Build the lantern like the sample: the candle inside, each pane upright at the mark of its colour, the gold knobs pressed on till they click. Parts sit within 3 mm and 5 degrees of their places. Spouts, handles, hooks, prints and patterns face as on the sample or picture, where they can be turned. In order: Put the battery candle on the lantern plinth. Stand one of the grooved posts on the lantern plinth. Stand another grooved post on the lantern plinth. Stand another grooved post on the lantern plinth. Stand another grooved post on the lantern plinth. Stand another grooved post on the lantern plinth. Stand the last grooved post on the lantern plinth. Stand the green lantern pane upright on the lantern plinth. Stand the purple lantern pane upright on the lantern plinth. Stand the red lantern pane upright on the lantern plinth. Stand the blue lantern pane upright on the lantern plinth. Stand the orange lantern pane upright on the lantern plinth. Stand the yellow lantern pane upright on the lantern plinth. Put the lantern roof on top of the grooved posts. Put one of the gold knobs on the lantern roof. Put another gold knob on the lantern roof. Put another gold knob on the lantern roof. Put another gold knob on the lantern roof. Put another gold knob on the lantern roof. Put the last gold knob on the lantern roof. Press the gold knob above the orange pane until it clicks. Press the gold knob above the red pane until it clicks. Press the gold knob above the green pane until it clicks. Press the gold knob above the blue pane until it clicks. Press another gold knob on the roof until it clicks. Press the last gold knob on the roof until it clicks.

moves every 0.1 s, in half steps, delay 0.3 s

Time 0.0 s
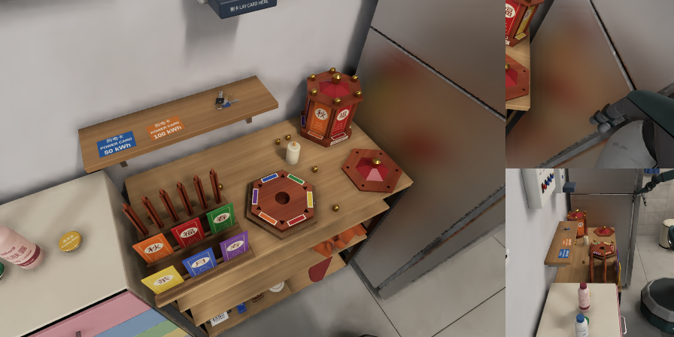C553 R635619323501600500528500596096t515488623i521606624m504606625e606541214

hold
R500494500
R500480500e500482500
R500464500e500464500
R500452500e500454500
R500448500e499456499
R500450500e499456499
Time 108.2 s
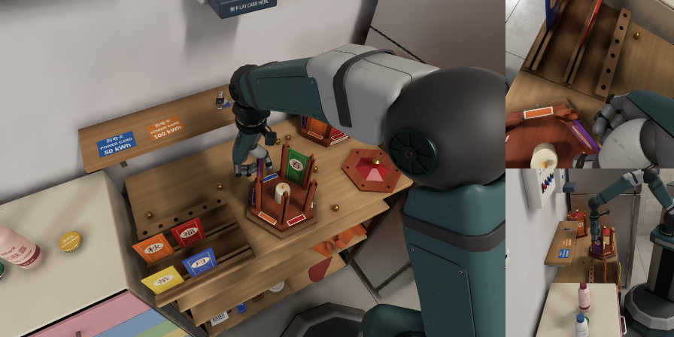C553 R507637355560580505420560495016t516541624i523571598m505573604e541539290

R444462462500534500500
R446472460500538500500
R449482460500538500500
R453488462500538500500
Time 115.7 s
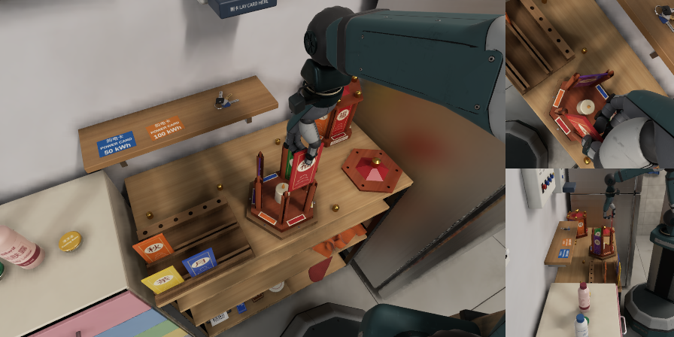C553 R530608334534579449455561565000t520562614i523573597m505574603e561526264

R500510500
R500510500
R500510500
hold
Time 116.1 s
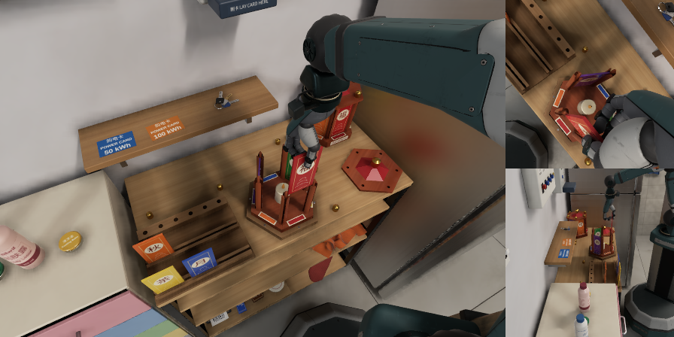C553 R530610334534579449455561565000t520562614i523573597m505574603e560526265

hold
R500500500
hold
R500508500
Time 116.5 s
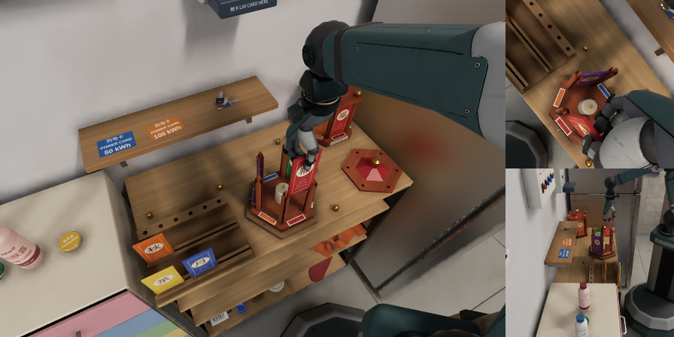C553 R530612334534579449455561565000t520562614i523573597m505574603e560526265

R500530500
R500552500
R499566501
R500574500
R499576499
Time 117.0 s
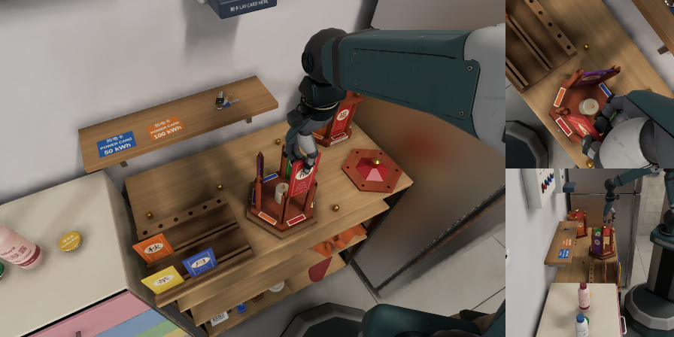C553 R530616334534579449455561565000t520562614i523573597m505574603e560527266

R499576499
R500570500
R500560500
R500544500
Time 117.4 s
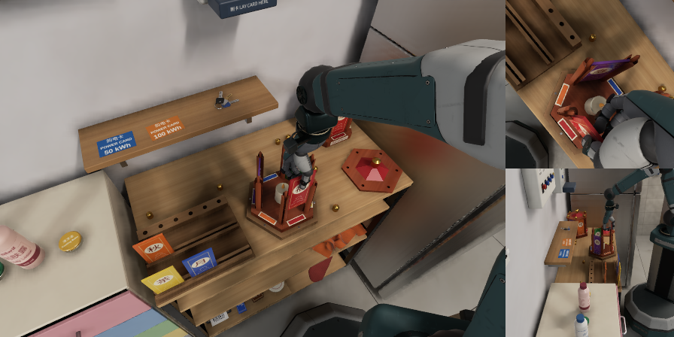C553 R530632334535579449455562565000t520562614i523573597m505574603e558528272

R500528500
hold
R500502500
hold
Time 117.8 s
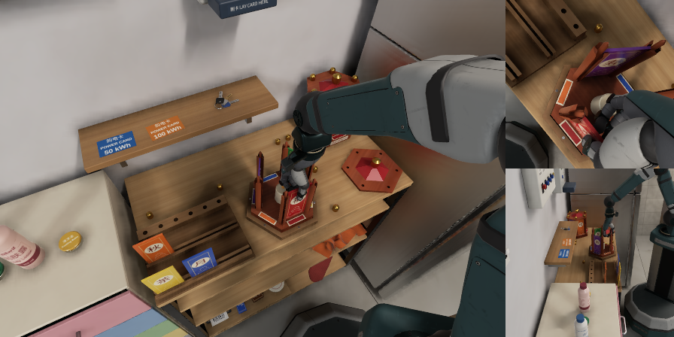C553 R530643334535579449455562565000t520562614i523573597m505574603e555531278

hold
Rt497489506i500499500m500499500
hold
Rt497488506m500501500
Rt497488505i500501500m500501500
Rt498491504
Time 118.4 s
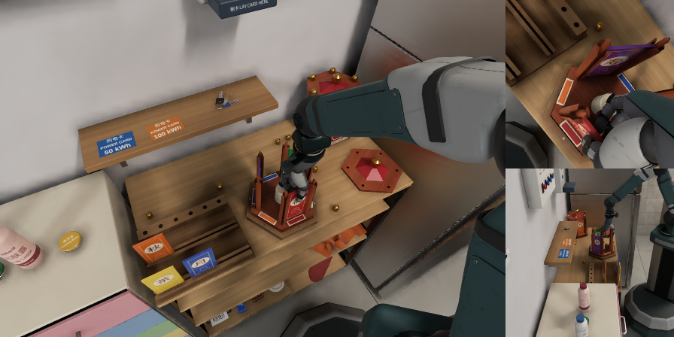C553 R530644334534579449455561565000t520560614i523572597m505574603e555531279

Rt499494503
Rt499497502
hold
Rt500499500
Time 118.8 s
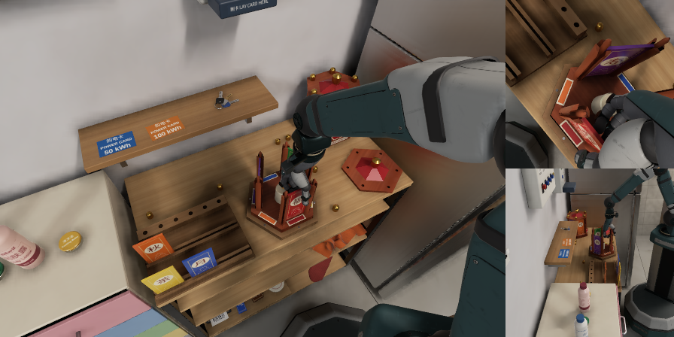C553 R530644334534579449455561565013t516545622i523573597m505574603e555531279

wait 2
R499500501
R496494504
R497474503
R499456501
R499452499
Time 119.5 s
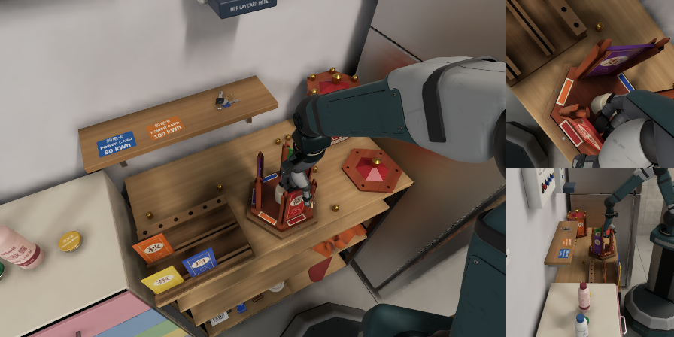C553 R530644334534579449455561565017t516541624i523573597m505574603e555531279

R492456497
R475452491
R454444483
R433452473500498500500
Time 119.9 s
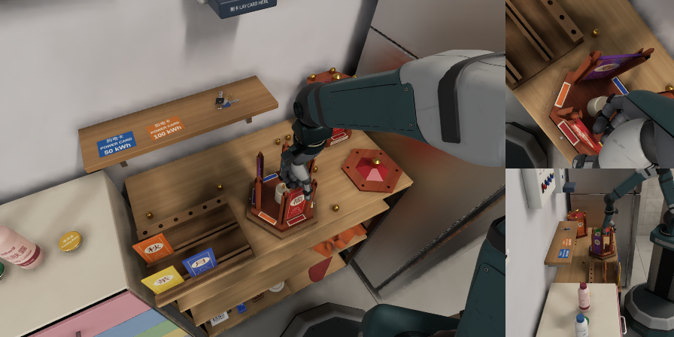C553 R529637334534579450455561565017t516541624i523573597m505574603e556529275

R415468462
R404490453
R401506448500502500500
R404520442500504500500
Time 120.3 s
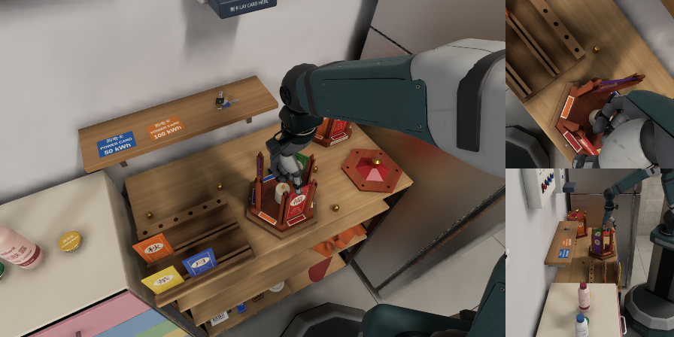C553 R521626331535579450455561565017t516541624i523573597m505574603e556528270

R407526439501506501500
R410534437
R414536435
R418538434
